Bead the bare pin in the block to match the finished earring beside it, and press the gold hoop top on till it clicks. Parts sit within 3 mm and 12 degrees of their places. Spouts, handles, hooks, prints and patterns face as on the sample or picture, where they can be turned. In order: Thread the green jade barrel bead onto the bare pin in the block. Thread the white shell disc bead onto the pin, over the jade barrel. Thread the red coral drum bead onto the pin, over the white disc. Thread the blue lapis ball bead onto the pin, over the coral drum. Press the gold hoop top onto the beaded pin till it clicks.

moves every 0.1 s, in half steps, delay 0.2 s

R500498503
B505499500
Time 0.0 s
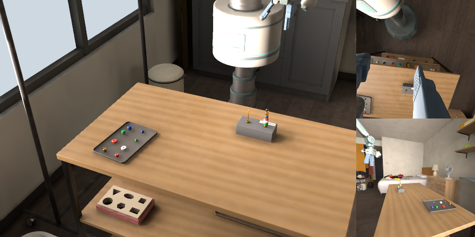C535 R602674653500600501581500442090e585548723

B516496500
B531493500
B544490501
B552489501
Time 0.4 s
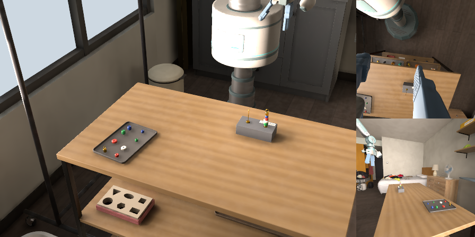C535 R598674649500600500581501442090e580548718

R497498500 B554488500
B551489500
B543490500
B530493500
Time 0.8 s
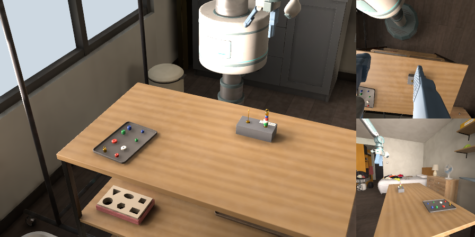C535 R580674632500600501582500442090e563548702

B515497500
hold
hold
hold
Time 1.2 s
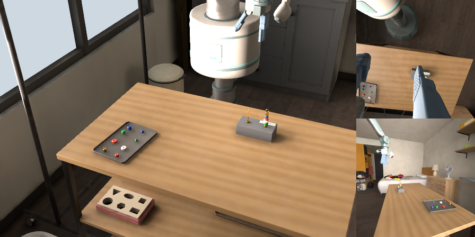C535 R574674627500600501582500442090e557547697

hold
hold
hold
hold
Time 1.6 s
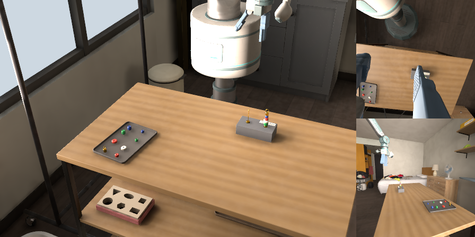C535 R574674627500600501582500442090e557548696

E504501
E520504
E542508
E555511
E547510
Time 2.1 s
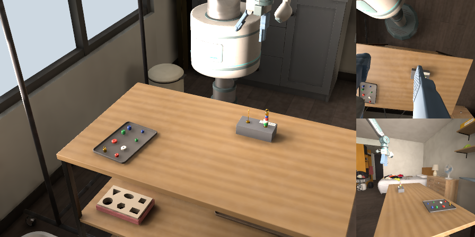C535 R574674627500600501582500442090e557548697

hold
hold
hold
hold
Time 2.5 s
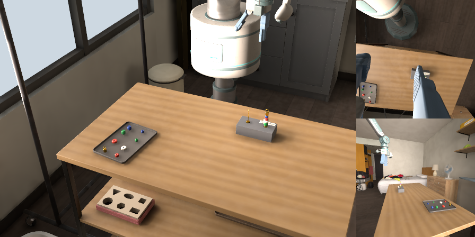C535 R574674627500600501582500442090e557548697

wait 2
R497498502500500500460
R487504499503496500460
R473510497506490501460
R454522493512482504460
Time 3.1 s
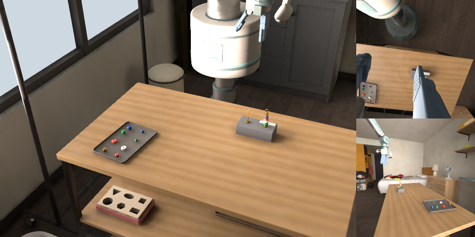C535 R573675626500600502582501443072e557548696

R434530490518476505472
R425536486521472504500
R421536486521470505500
R422536485519472505500
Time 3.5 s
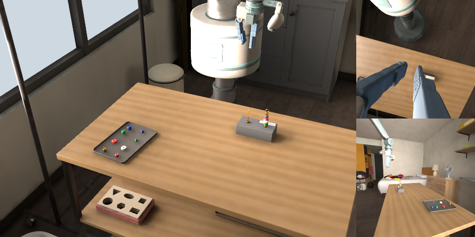C535 R560681623496599514591509459021e554553684

R421536485519472506500
R421536485521470507500
R421536485520470506500
R421536484519470505500
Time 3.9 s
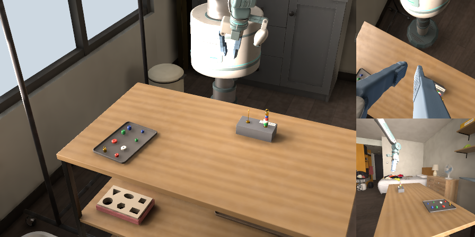C535 R541691619488595529597517485021e549561670

R420534484521470506500
R421534483520470507500
R420534483520470506500
R421534484520470505500
